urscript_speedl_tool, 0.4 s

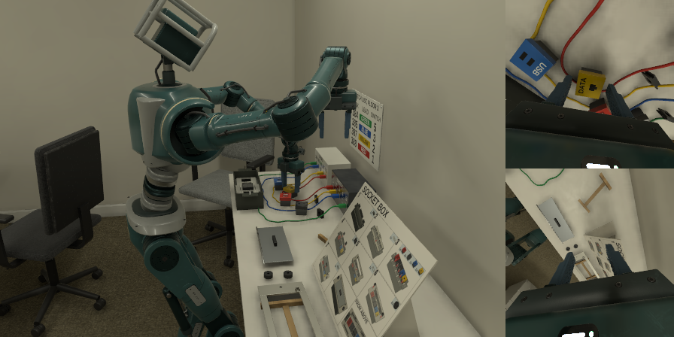R 221 333 1203, 0 100 0, 99 0 -12, 58. L 136 686 1671, 0 100 -1, 63 -1 -77, 64. Base. Camera 728, -1 34 94, 100 3 0

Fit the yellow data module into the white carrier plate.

speedl(in_tool([0.000, 0.000, 0.000, 0.00, 0.00, 0.00]), a=5) # right
rq_move(120) # right
speedl(in_tool([0.000, 0.000, 0.000, 0.00, 0.00, 0.00]), a=5) # left
rq_move(222) # left
set_base([0.000, 0.000, 0.000])
